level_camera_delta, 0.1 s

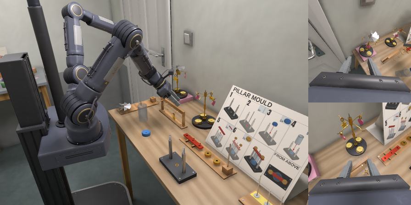R 91 554 1103, 65 76 -5, -8 0 -100, 46. L -77 391 1523, 74 66 -10, -14 0 -99, 50. Camera 699, -3 45 89, 100 6 0

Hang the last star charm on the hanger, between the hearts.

R485513488500482497500 L500500500500500500500
